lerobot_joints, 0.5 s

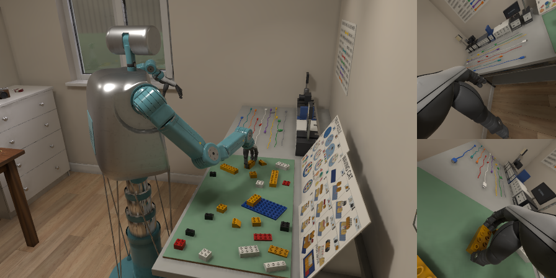R joints 39 13 -37 72 30 -58 -1, 565 -96 31, 0 0 -100, 86 51 0, 58, tips 15 10 124, 24 82 125, 6 83 125. L joints -52 69 67 130 73 -70 22, 350 446 276, 0 0 -100, -100 0 0, 96, tips 15 12 123, 21 -106 124, 4 -106 125. Torso joints 382. Base. Camera -228 -1336 781, 38 84 -39, 90 -43 -3
{"right_j1.pos": 38.6, "right_j2.pos": 12.6, "right_j3.pos": -37.1, "right_j4.pos": 72.5, "right_j5.pos": 29.9, "right_j6.pos": -57.8, "right_j7.pos": -0.9, "right_grip.pos": 60, "right_thumb_x.pos": 14.9, "right_thumb_y.pos": 9.9, "right_thumb_z.pos": 124.5, "right_index_x.pos": 23.6, "right_index_y.pos": 82.4, "right_index_z.pos": 125.2, "right_middle_x.pos": 6.5, "right_middle_y.pos": 82.5, "right_middle_z.pos": 125.1, "left_j1.pos": -51.8, "left_j2.pos": 68.7, "left_j3.pos": 66.7, "left_j4.pos": 130.1, "left_j5.pos": 73.4, "left_j6.pos": -69.5, "left_j7.pos": 21.6, "left_grip.pos": 100, "left_thumb_x.pos": 15.1, "left_thumb_y.pos": 12.0, "left_thumb_z.pos": 123.1, "left_index_x.pos": 21.2, "left_index_y.pos": -105.6, "left_index_z.pos": 124.2, "left_middle_x.pos": 4.1, "left_middle_y.pos": -106.2, "left_middle_z.pos": 125.3, "t1.pos": 382.1, "forward.pos": 0.0, "left.pos": 0.0, "turn_left.pos": 0.0}

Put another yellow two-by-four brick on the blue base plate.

{"right_j1.pos": 37.3, "right_j2.pos": 18.6, "right_j3.pos": -34.6, "right_j4.pos": 83.9, "right_j5.pos": 32.4, "right_j6.pos": -65.1, "right_j7.pos": 0.9, "right_grip.pos": 45, "right_thumb_x.pos": 17.3, "right_thumb_y.pos": 38.4, "right_thumb_z.pos": 119.4, "right_index_x.pos": 22.6, "right_index_y.pos": 67.9, "right_index_z.pos": 123.3, "right_middle_x.pos": 5.6, "right_middle_y.pos": 68.0, "right_middle_z.pos": 121.9, "left_j1.pos": -51.8, "left_j2.pos": 68.7, "left_j3.pos": 66.7, "left_j4.pos": 130.2, "left_j5.pos": 73.4, "left_j6.pos": -69.6, "left_j7.pos": 21.7, "left_grip.pos": 100, "left_thumb_x.pos": 15.1, "left_thumb_y.pos": 12.0, "left_thumb_z.pos": 123.1, "left_index_x.pos": 21.2, "left_index_y.pos": -105.6, "left_index_z.pos": 124.2, "left_middle_x.pos": 4.1, "left_middle_y.pos": -106.2, "left_middle_z.pos": 125.3, "t1.pos": 382.1, "forward.pos": 0.0, "left.pos": -0.2, "turn_left.pos": 0.0}
